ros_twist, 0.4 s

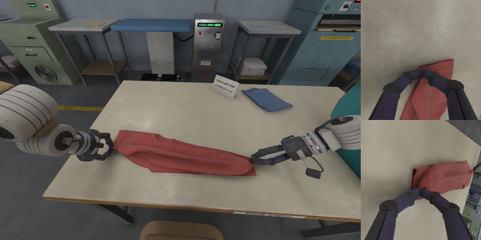R 354 -237 26, 0 71 -71, 0 71 71, 0, tips 0 -8 147, 0 5 146. L 376 281 23, 47 0 -88, 88 0 47, 0, tips 0 10 147, 0 -6 148. Base. Camera 115 4 453, 70 4 -71, 6 -100 0

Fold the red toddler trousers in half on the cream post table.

right_twist: {linear: {x: 0.000, y: -0.010, z: 0.010}, angular: {x: 0.00, y: 0.00, z: 0.00}}
right_gripper: {position: 0.025}
right_thumb: {thumb_x: 0.000, thumb_y: -0.073, thumb_z: 0.026}
right_index: {index_x: 0.000, index_y: 0.090, index_z: 0.039}
left_twist: {linear: {x: -0.006, y: 0.002, z: 0.020}, angular: {x: -0.01, y: 0.06, z: 0.00}}
left_gripper: {position: 0.025}
left_thumb: {thumb_x: 0.000, thumb_y: 0.069, thumb_z: 0.025}
left_index: {index_x: 0.000, index_y: -0.095, index_z: 0.040}
cmd_vel: {linear: {x: 0.000, y: 0.000}, angular: {z: 0.000}}
